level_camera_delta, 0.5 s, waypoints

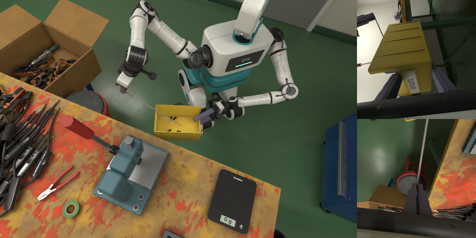R -203 767 554, -35 93 11, -37 -2 -93, 4. L 149 974 503, -87 2 -50, 1 100 4, 68. Camera 1659, 5 88 47, 100 -6 0

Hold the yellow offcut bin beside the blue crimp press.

R595544510507510509497 L504499501496498502490
